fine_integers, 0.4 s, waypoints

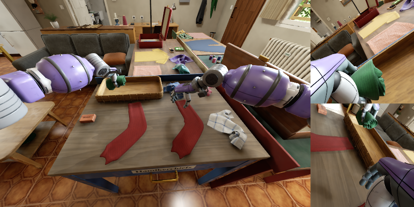R 562 -169 877, 0 0 -100, 70 71 0, 53, tips 15 13 124, 21 80 125, 4 81 125, -13 80 122. L 745 184 900, 15 0 -99, -99 -1 -15, 19, tips 15 -28 125, 21 -62 125, 4 -62 125, -12 -57 122. Base. Head -5 45. Camera 181 -7 1266, 70 -6 -71, -9 -100 0
56163,-16869,87707,11976,29038,-61,5257,1486,1284,12412,2122,8016,12549,369,8066,12487,-1254,8047,12168,74518,18392,90020,-21532,21283,-1639,1888,1518,-2830,12464,2068,-6214,12542,382,-6222,12506,-1222,-5736,12151,0,0,0,-868,7856

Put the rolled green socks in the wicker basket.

56174,-16877,87735,11977,29042,-49,5248,1502,1283,12428,2140,8056,12568,381,8108,12469,-1251,8052,12164,77997,19382,88008,-21290,21316,-1902,1559,1468,-3051,12423,2064,-6081,12508,392,-6101,12455,-1210,-5663,12124,5,-11,0,-874,7886
